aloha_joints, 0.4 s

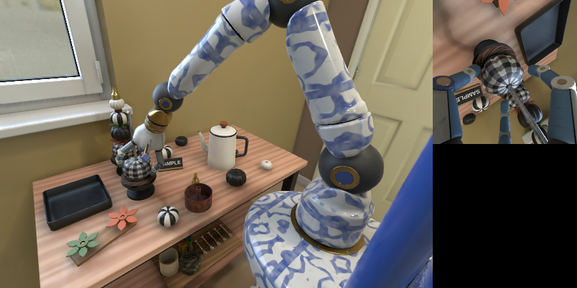R joints -15 26 18 112 -28 15 24, 534 270 889, 42 25 -87, 75 44 49, 92, tips 0 -56 147, 46 26 147, -46 26 147. Torso joints 469. Base. Camera -49 442 1258, 68 -56 -47, -62 -78 4
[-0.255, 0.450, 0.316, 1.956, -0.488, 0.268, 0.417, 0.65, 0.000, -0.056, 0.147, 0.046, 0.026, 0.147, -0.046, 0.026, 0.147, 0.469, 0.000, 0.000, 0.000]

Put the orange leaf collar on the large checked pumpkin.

[0.045, 0.340, 0.633, 2.009, -0.337, 0.445, 0.018, 0.54, 0.000, -0.047, 0.147, 0.038, 0.022, 0.146, -0.038, 0.022, 0.146, 0.469, 0.000, 0.000, 0.000]
